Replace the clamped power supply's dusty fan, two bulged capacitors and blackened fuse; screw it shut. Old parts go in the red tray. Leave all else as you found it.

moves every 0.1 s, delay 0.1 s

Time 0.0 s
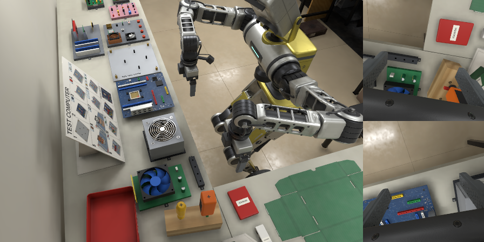C553 R507712456500600500524500403110e506667528 L542697361500600500525500403110e613652359

hold
R500498500 L500498500
R500492500e500492500 L500492500e500492500
R500484500e500484500 L500484500e500484500
R500478500e500479500 L500478500e500479500
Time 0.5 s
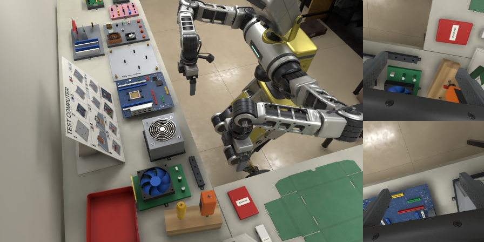C553 R507709456500600500524500403110e506665528 L542694361500600500525500403110e613651359

R500474500e501477499 L500474500e500476501
R500476500e500477500 L500476500e500477501
R500478500e500478500 L500478500e500479500
R500479500e500479500 L500479500e500479500
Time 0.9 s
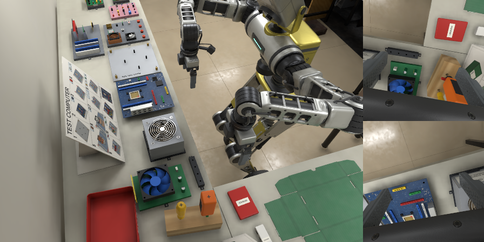C553 R507700456500600500525500403110e506655528 L542684361500600500525500403110e613641360

R500479500e500479500 L500479500e500479500
R500481500e500480500 L500481500e500480500
R500482500e500481500 L500482500e500481500
R500483500e500482500 L500483500e500482499
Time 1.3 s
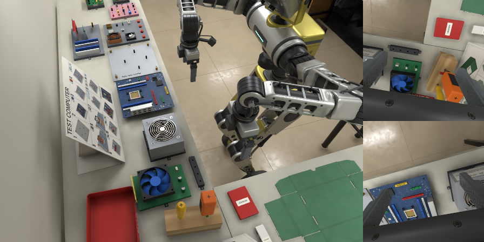C553 R507691456500600500524500403110e506646528 L542675361500600500525500403110e613632360

R500486500e499483500 L500486500e500483498
hold
hold
hold
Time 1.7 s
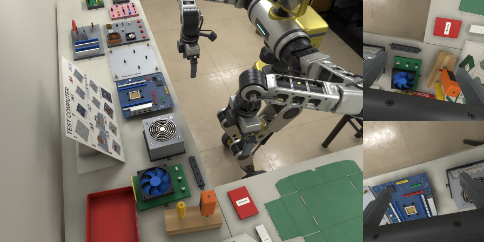C553 R507685456500600500524500403110e506640528 L542670361500600500525500403110e613626359

hold
hold
R500490512498495503460 L500499500
R500481525497490505460
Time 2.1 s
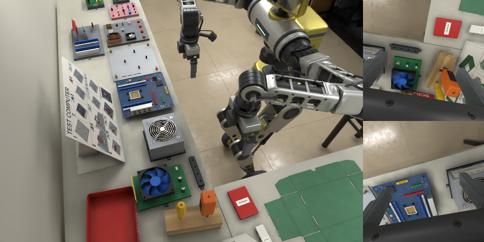C553 R507685457500600500525500403110e506640528 L542670361500600500525500403110e613626359

R500474535496487507461
R500471539495485508500
R499469541494484509500
R500469541495484509500
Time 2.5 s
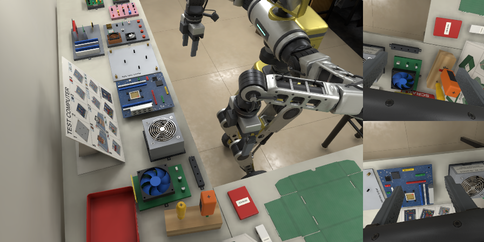C553 R506674472489599491545497411066e507637544 L542670361500600500525500403110e613626359

R500469541495485508500
R500469541495485508500
R500469541495484509500
R501470539496484508500e524502542
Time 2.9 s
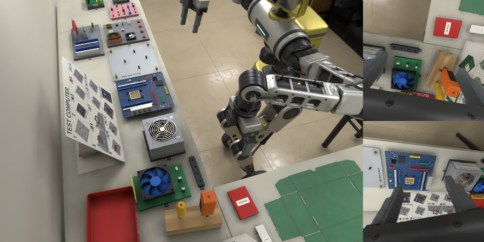C553 R506660490480596479565497424066e513636565 L542670361500600500525500403110e613626359

R501474534496487507500
R501479526497490506500
R500489514499494503500
R499497504
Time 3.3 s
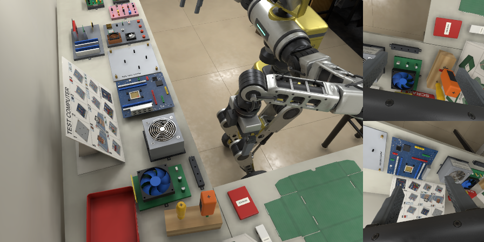C553 R507650504475592469578500437066e522638581 L542670361500600500525500403110e613626359

R499500500
hold
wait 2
L501500499501499500500
L502500499501497501500
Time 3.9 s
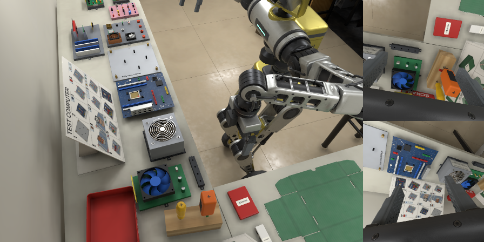C553 R506649504475592469578500437066e523638581 L542670361500600500525500403110e613626359

L503501498501496501500
L504501498502495501500e506504499
L505502498503494501500e508504499
L505502498504493502500e509506499
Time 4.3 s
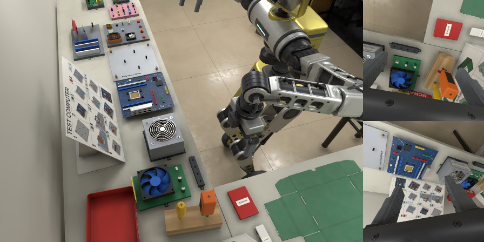C553 R506649504475592469578500437066e523638581 L543670360499600502530502405110e615628359

L506503498504492502500e509509498
L506504498505491502500e509512497
L506505499506490502500e509513497
L505505500507489502500e508515497
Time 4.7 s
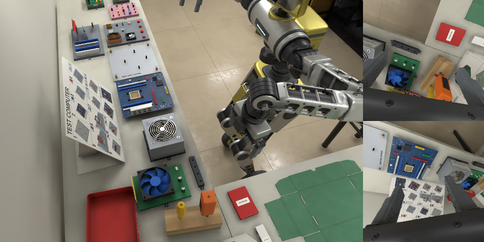C553 R506649504475592469578500437066e523638581 L545671359495600507539508408110e619632358

L504506502507489502500e507516497
L502507504508490501500e506517497
L501507506509490501500e505517497
L499507508509490501500e502521496
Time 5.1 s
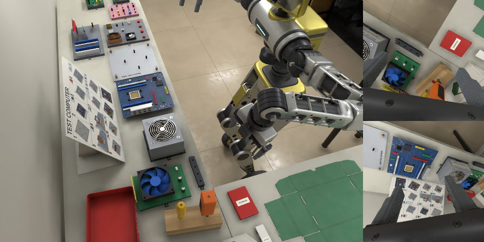C553 R506649504475592469578500437066e523638581 L547674360490598518554520419110e622639356

L497507510509491501500e500522496
L495508513510491500500e497522496
L492507516511492500500e494521496
L490505519510494499500
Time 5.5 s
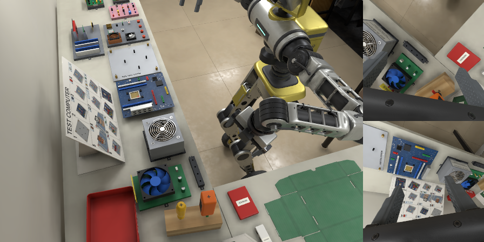C553 R506649504475592469578500437066e523638581 L546677364485594530565532431110e622648355

L488503521510495499500e487521497
Re501499500 L486501523509495498500e484517497
L485499526508496497500e481515497
L483496530508497497500e476512497
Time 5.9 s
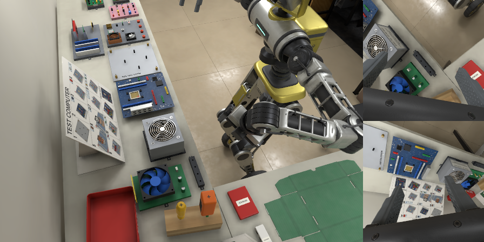C553 R506649504475592469578500437066e523638581 L541679373483589542571540442110e617656353

L483495531507499496500e474507498
L485492531505500496500e474505499
L486490531503500496500e473501500
L487489531501500496500e470498502
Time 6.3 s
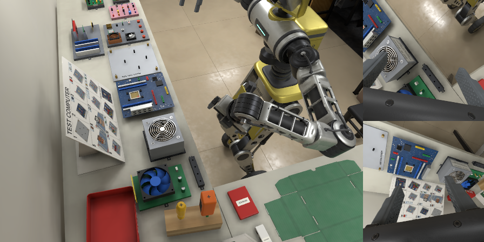C553 R506649504475592469578500437066e523638581 L534677386487585550575542448110e606660353

L488487531499500495500e471492502
L491487531497500495500e472487503
Re500501500 L493486530495500495500e472484505
L494486528494499495500e473480507
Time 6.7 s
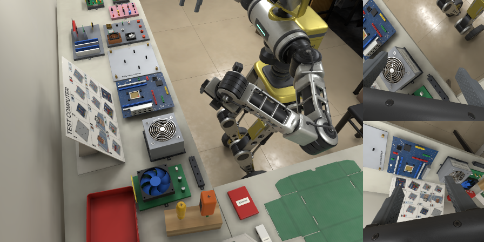C553 R506650504475592469578500437066e523638581 L529672398493586550577536448110e593657353

L496486525492498496500e476476508
L498487522491498496500e481474508
L499487519490497497500e482472510
L500488517489496497500e485471511
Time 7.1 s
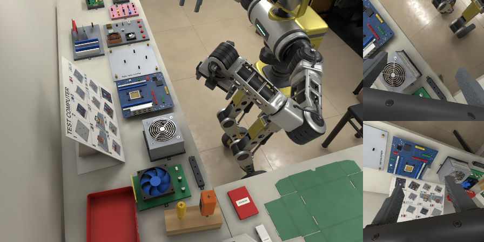C553 R506649504475592469578500437066e523638581 L527666411499592538581523446110e582647357

L501489514488495498500e488470512
L502489511488494499500e492470512
L502489509488493499500e494469513
L502490506488492500500e497470513
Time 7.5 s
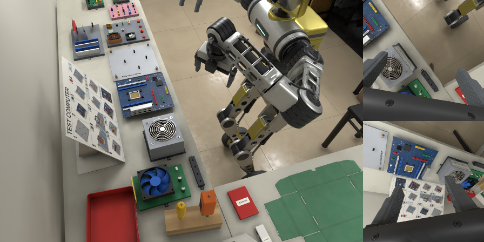C553 R506649504475592469578500437066e523638581 L527661417500598521586511449110e577634362

L502490504488492501500e499472513
L503491502488492501500e501473514
L503491501489492501500e503474514
L503491500490492501500e504477512
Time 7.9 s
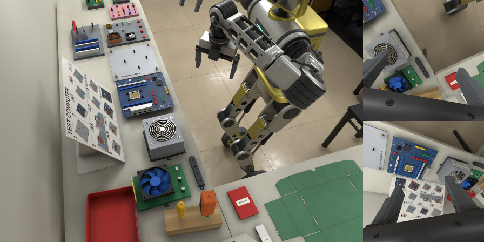C553 R506650504475592469578500437066e523638582 L528656419499600503591502459110e576622367

L502492499491492502500e505480511
L502493498492493502500e506483510
L502493497493493502500e506485509
L502494497494494502500e505487508
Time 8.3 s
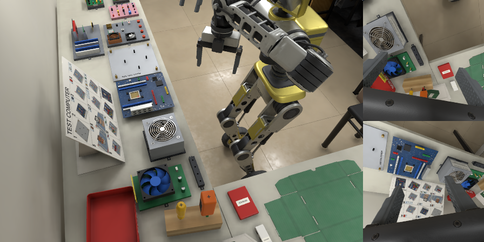C553 R506650504475592469578500437066e523638581 L529653419497599490595500469110e578613373

L502495498495495502500e505489507
L502496498496496501500e504492506
L501497499497497501500e503494504
L500498499
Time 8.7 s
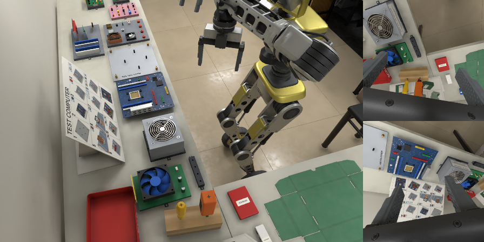C553 R506649504475592469578500437066e523638581 L530651417496598481598500478110e580608376

hold
hold
L500500500
hold
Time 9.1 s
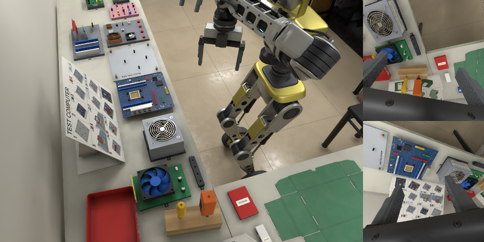C553 R506649504475592469578500437066e523638581 L530650417496598479598500479110e581607376

hold
B500500503
B500500512
B500500523
R500500499 L501500499500499500500 B500500535
B500500546
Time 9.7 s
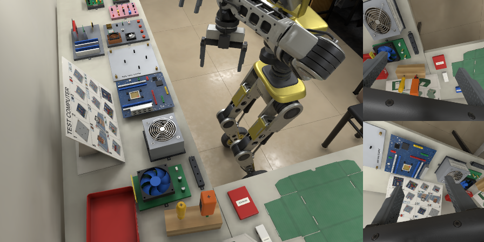C553 R506649502476592469579500439066e520638579 L531650416496598479598500481110e584607375

R500500499 B500500555
B500500562
R500500499 B500500569
B500500574
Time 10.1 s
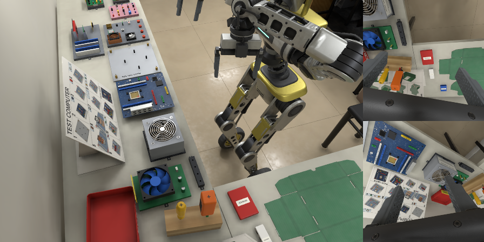C553 R504649484482592465589500454066e506638564 L544650404500598479600500499110e602607374

L501500499 B500500577
B500500578
B500500577
B500500574
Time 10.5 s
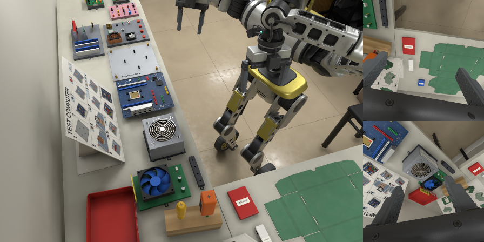C553 R507650461490592462597500475066e490638539 L564650392505598480598500522110e628607376

B500500570
B500500564
B500500556
L499500500 B500500547
